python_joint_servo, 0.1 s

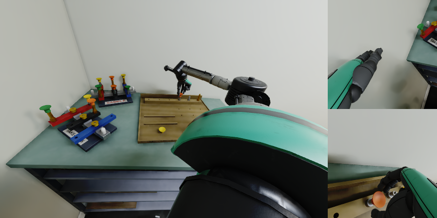R joints 69 93 -64 77 54 -81 80, 382 -737 955, -2 -1 -100, -3 -100 2, 42, tips 15 18 124, 24 75 125, 6 76 126, -10 42 62, -21 39 57. L joints 121 51 -69 125 89 -104 71, 392 125 1190, 0 1 -100, -100 0 0, 29, tips 55 -104 74, 27 -143 97, 4 -154 102, -18 -145 97, -39 -120 88. Torso joints 237. Base. Head -55 31. Camera 110 -74 1305, 41 -70 -58, -81 -57 11
right.servo_j([1.198, 1.619, -1.111, 1.348, 0.950, -1.408, 1.394])
right.gripper.move(0.042)
right.move_thumb(0.015, 0.018, 0.124)
right.move_index(0.024, 0.075, 0.125)
right.move_middle(0.006, 0.076, 0.126)
right.move_ring(-0.010, 0.042, 0.062)
right.move_little(-0.021, 0.039, 0.057)
left.servo_j([2.115, 0.895, -1.196, 2.176, 1.552, -1.818, 1.248])
left.gripper.move(0.029)
left.move_thumb(0.055, -0.104, 0.074)
left.move_index(0.027, -0.143, 0.097)
left.move_middle(0.004, -0.154, 0.102)
left.move_ring(-0.018, -0.145, 0.097)
left.move_little(-0.039, -0.120, 0.088)
torso.move(0.237)
base.move(0.000, 0.000, 0.000)
head.move(-0.961, 0.550)

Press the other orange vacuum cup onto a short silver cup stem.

right.servo_j([1.207, 1.625, -1.096, 1.365, 0.947, -1.434, 1.390])
right.move_ring(-0.010, 0.042, 0.064)
right.move_little(-0.021, 0.039, 0.059)
left.move_index(0.027, -0.143, 0.098)
left.move_middle(0.004, -0.153, 0.103)
left.move_little(-0.040, -0.123, 0.085)
